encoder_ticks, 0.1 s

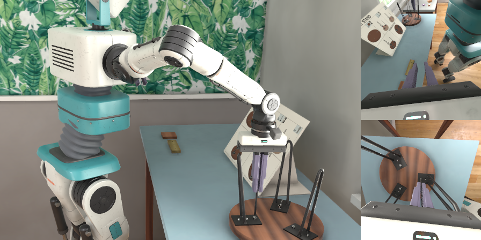R joints 33 113 -66 100 -73 58 112, 245 -612 135, 0 0 -100, -81 58 0, 4. L joints 80 73 -75 106 130 -78 111, 386 204 289, -13 -70 -71, -98 18 0, 24. Torso joints 392. Base. Camera -637 -1308 666, 61 74 -29, 77 -63 3
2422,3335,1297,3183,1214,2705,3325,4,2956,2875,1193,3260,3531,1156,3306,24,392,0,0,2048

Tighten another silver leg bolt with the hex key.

2440,3330,1288,3180,1206,2714,3014,0,2956,2875,1193,3260,3531,1156,3306,24,392,0,0,2048
